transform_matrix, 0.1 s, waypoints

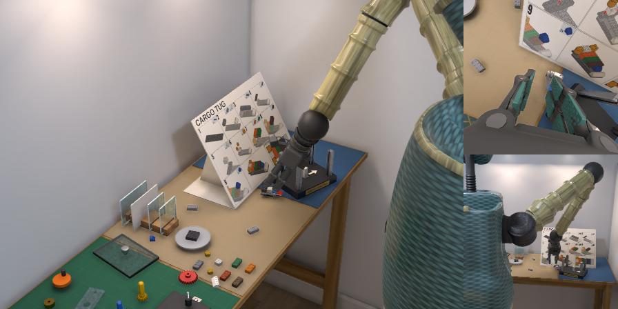R 650 -346 85, 43 9 -90, 19 -98 0, 32. Base. Camera -68 1049 1116, 45 -73 -52, -85 -53 0
matrix: 0.880 0.192 0.434 0.650 0.171 -0.981 0.086 -0.346 0.443 -0.001 -0.897 0.085; gripper: 0.032
base: 0.000 0.000 0.000

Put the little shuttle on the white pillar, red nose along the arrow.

matrix: 0.929 0.167 0.330 0.676 0.157 -0.986 0.057 -0.370 0.335 -0.001 -0.942 0.087
base: -0.001 0.000 0.000
